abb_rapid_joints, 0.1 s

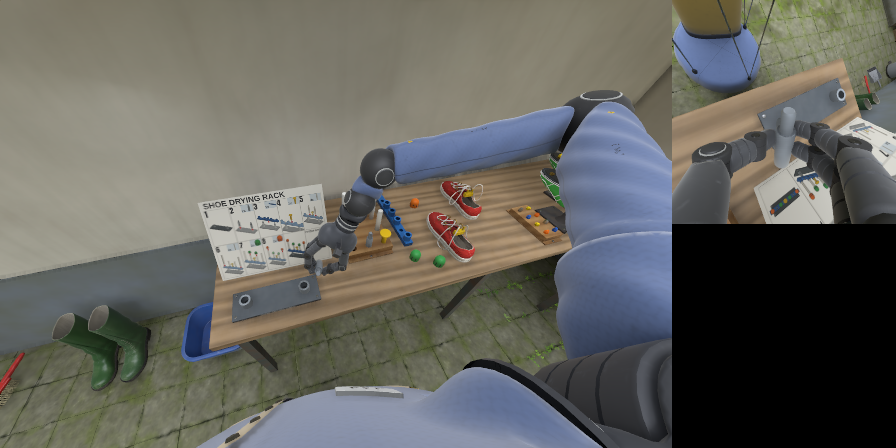R joints 93 44 -106 132 -52 0 105, 510 -29 156, -11 45 -89, 36 85 39, 16, tips 0 -19 175, 15 18 177, -15 20 177. Torso joints 711. Base. Head -10 47. Camera 134 -19 766, 66 -11 -74, -17 -99 0
MoveAbsJ [92.8,44.2,-105.9,132.5,-52.1,0.4,105.1], vmax, fine, tool0;
g_MoveTo 16.0;
Set_thumb [0.0,-19.5,175.4];
Set_index [15.2,18.4,177.0];
Set_middle [-15.2,19.7,177.3];
Set_torso [711.5];
Set_base [0.0,0.0,0.0];
Set_head [-9.7,47.4];

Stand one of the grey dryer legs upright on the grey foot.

MoveAbsJ [89.8,42.5,-104.8,129.7,-47.2,3.5,110.7], vmax, fine, tool0;
g_MoveTo 1.1;
Set_thumb [0.0,19.5,152.3];
Set_index [15.2,-13.5,161.1];
Set_middle [-15.2,-15.3,159.4];
